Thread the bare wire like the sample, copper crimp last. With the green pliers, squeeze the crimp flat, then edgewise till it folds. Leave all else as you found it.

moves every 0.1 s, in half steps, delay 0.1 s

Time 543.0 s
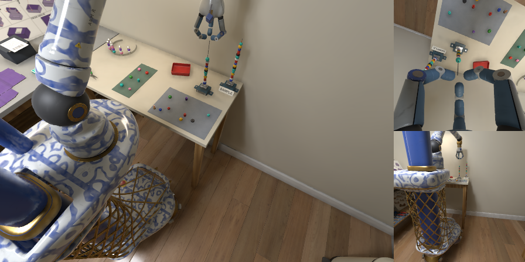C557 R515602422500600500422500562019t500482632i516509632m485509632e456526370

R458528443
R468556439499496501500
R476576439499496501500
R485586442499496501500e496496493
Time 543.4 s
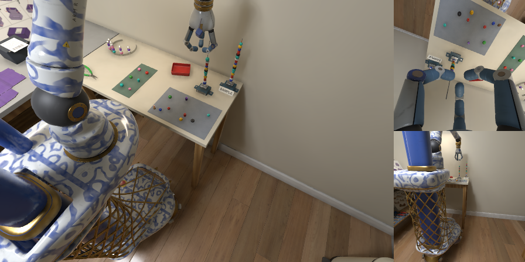C557 R507610410500600500420500560020t500482632i516509632m485509632e450518362

R489588443500496500500
R492590446500496500500
R495592446
R493590448500496500500
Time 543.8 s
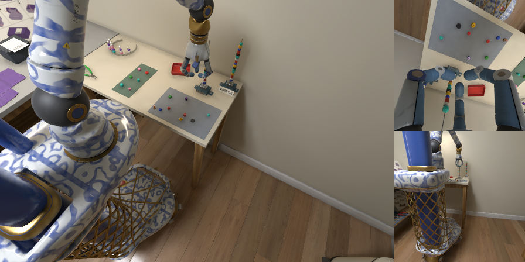C557 R505633396500600500419500558020t500482632i516509632m485509632e453519361

R493590448
R495590446499498499500
R495590449499496499500
R495584452500496500500
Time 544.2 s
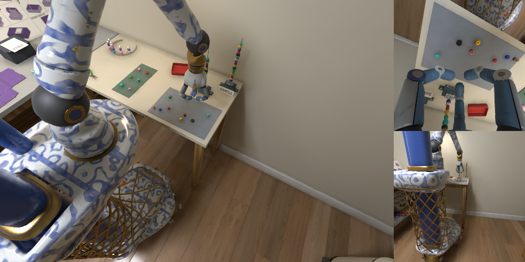C557 R504653385500600500417500556020t500482632i516509632m485509632e461524363

R495576455500498500500
R496558465500498500500
R497538477
R497520489
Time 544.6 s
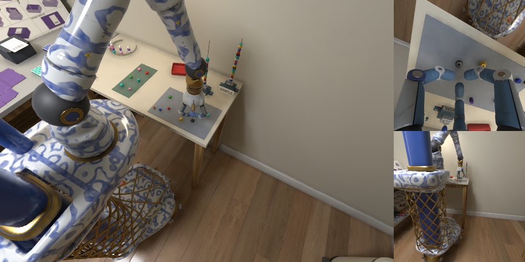C557 R503665377500600500416500554020t500482632i516509632m485509632e469529363

hold
hold
R500498500
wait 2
R501510496
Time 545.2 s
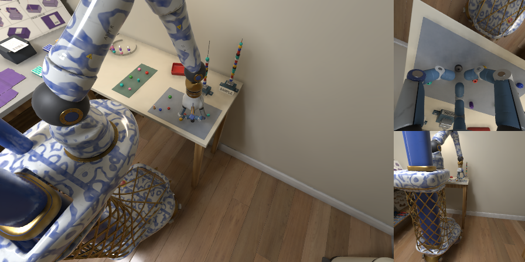C557 R503667377500600500416500554020t500482632i516509632m485509632e471531363

R504520493
R503524494
R501524499
R500522500
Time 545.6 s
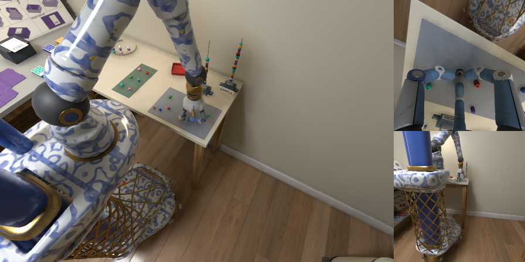C557 R503671376500600500416500554020t500482632i516509632m485509632e475534363

R500516500
R499508499
hold
Rt500499501
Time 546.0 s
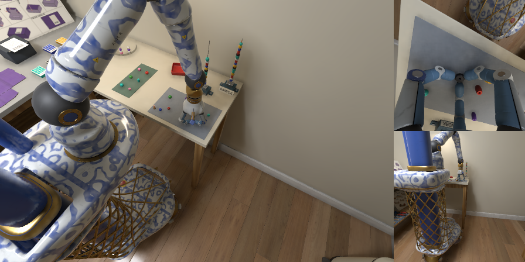C557 R503674376500600500416500554020t500482632i516509632m485509632e476536364

Ri500500501m499500501
Rt500503501i498499501m502499501
R500502500t500505500i496498500m504498500
Rm504497500
Rt500504500i496498500m504497500
Rt500500499i498499499m501499499
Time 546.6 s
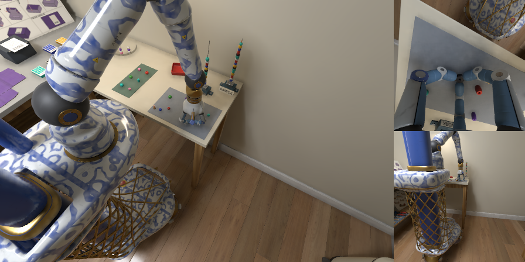C557 R503674376500600500416500554014t500486633i513508633m487508633e476536364

Rm501499499
R500504500t500500499
hold
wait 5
R500496500e493498507
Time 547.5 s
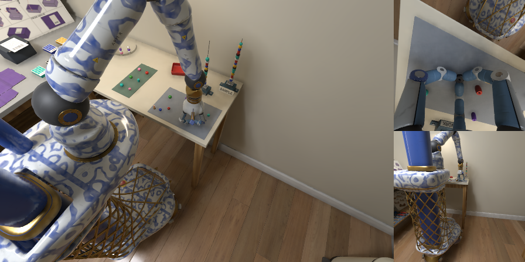C557 R503674376500600500416500554014t500485632i513507632m487508632e476536364

R500480500
R500462503i499499499
R501440513
R504424524
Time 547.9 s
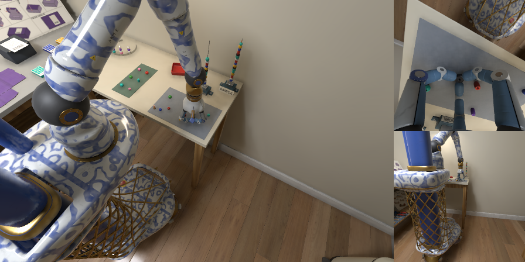C557 R503668376500600500416500554014t500485632i513507632m486508632e470530363

R507420541
R509420552
R511420559
R509418561
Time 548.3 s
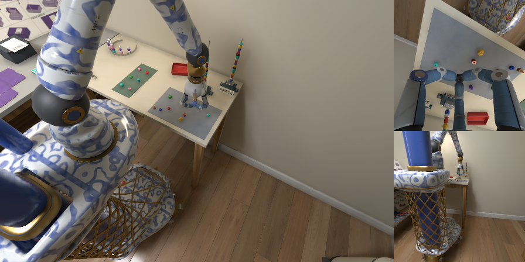C557 R505653384500600500416500554014t500485632i513507632m486508632e462524363

R511420559
R509420558
R509420558e474492505
R509420561
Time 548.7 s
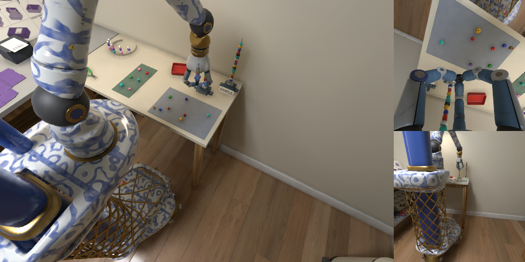C557 R507633398500600500416500554014t500485632i513507632m486508632e453520363

R509422561
R512422558
R516422560
R518426561
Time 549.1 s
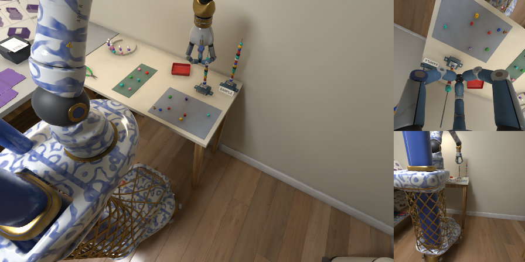C557 R509617410500600500416500554014t500485632i513507632m486508632e451520364

R524434555
R529444550m502500499
R531466534
R530484521
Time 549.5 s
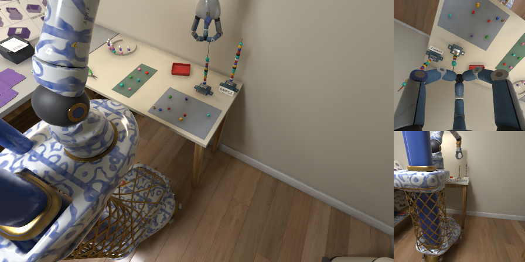C557 R514601423500600500416500554014t500485632i513507632m487508632e456525370

R520496509m502499499
Ri499500500
hold
hold
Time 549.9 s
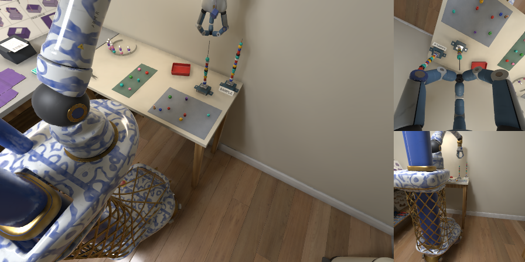C557 R517600425500600500416500554014t500485632i514507632m487508632e458527371

Rm501499499
hold
hold
R500512500
